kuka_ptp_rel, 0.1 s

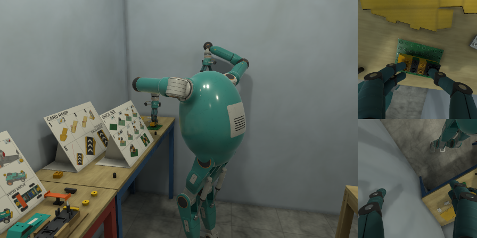R joints -53 108 98 107 -61 113 123, 292 -414 380, 0 1 -100, 0 100 1, 126, tips 0 -75 146, 12 74 147, -12 74 147. L joints 100 22 -86 72 -88 77 16, 498 -42 68, 2 0 -100, 60 -80 1, 46, tips 0 32 145, 12 -31 147, -12 -31 147. Torso joints 467. Base. Camera -858 1268 568, 63 -74 -26, -76 -65 2

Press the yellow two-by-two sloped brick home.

L: PTP_REL {A1 0.00, A2 0.40, A3 0.09, A4 0.61, A5 -0.13, A6 -0.29, A7 0.25}
L: GRIP(47.4)
L: SET_thumb({thumb_x 0.0, thumb_y 1.0, thumb_z 0.7})
